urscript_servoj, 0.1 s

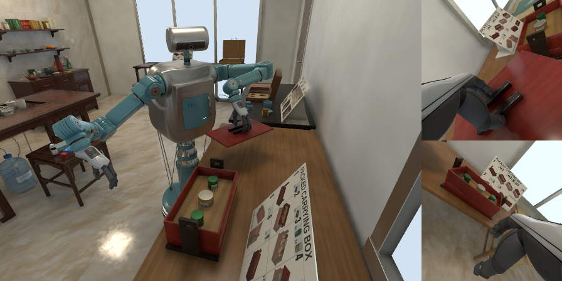R joints -6 56 54 88 77 -93 -42, 345 -621 173, -1 -1 -100, 96 27 -1, 73, tips 15 3 124, 21 90 126, 4 91 125. L joints 106 28 -101 130 53 -83 98, 427 52 186, 0 0 -100, -99 15 0, 46, tips 16 -17 124, 21 -78 125, 3 -78 125. Torso joints 279. Base. Camera 1078 -770 664, -65 60 -47, 69 72 -3
servoj([-0.1071, 0.9808, 0.9499, 1.5333, 1.3450, -1.6188, -0.7329]) # right
rq_move(61) # right
set_thumb([0.015, 0.003, 0.124]) # right
set_index([0.021, 0.090, 0.126]) # right
set_middle([0.004, 0.091, 0.125]) # right
servoj([1.8524, 0.4903, -1.7614, 2.2673, 0.9308, -1.4555, 1.7089]) # left
rq_move(133) # left
set_thumb([0.016, -0.017, 0.124]) # left
set_index([0.021, -0.078, 0.125]) # left
set_middle([0.003, -0.078, 0.125]) # left
set_torso([0.279])
set_base([0.000, 0.000, 0.0000])

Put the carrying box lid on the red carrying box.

servoj([-0.1078, 0.9794, 0.9516, 1.5337, 1.3459, -1.6192, -0.7336]) # right
set_index([0.021, 0.091, 0.125]) # right
servoj([1.8674, 0.2794, -1.7029, 2.1546, 1.0157, -1.5829, 1.8495]) # left
rq_move(173) # left
set_thumb([0.017, -0.046, 0.116]) # left
set_index([0.020, -0.059, 0.121]) # left
set_middle([0.004, -0.067, 0.122]) # left
set_base([0.000, 0.000, 0.0004])
